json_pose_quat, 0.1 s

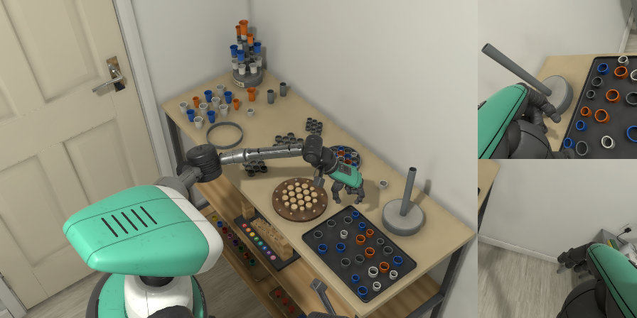R 454 -225 262, 0 0 -100, 100 0 0, 96, tips 15 -12 123, 21 106 124, 4 106 125, -13 107 122, -28 104 102. L 611 271 142, 1 -2 -100, -94 35 -1, 23, tips 15 -20 124, 16 -73 125, 6 -44 74, -10 -40 66, -21 -39 60. Base. Camera 154 -680 1395, 11 69 -71, 97 -23 -8
{"right": {"position": [0.454, -0.225, 0.262], "rotation": [0.001, -0.707, -0.707, 0.000], "gripper": 0.096, "thumb": [0.015, -0.012, 0.123], "index": [0.021, 0.106, 0.124], "middle": [0.004, 0.106, 0.125], "ring": [-0.013, 0.107, 0.122], "little": [-0.028, 0.104, 0.102]}, "left": {"position": [0.611, 0.271, 0.142], "rotation": [0.001, 0.569, -0.822, 0.008], "gripper": 0.023, "thumb": [0.015, -0.020, 0.124], "index": [0.016, -0.073, 0.125], "middle": [0.006, -0.044, 0.074], "ring": [-0.010, -0.040, 0.066], "little": [-0.021, -0.039, 0.060]}, "base": [0.000, 0.000, 0.000]}

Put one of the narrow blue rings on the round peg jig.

{"right": {"position": [0.454, -0.229, 0.262], "rotation": [0.000, -0.707, -0.707, 0.000]}, "left": {"position": [0.643, 0.290, 0.106], "rotation": [-0.001, 0.529, -0.849, 0.014], "gripper": 0.015, "thumb": [0.015, -0.020, 0.123], "index": [0.016, -0.072, 0.125], "middle": [0.006, -0.044, 0.075], "ring": [-0.010, -0.039, 0.066], "little": [-0.020, -0.039, 0.060]}}
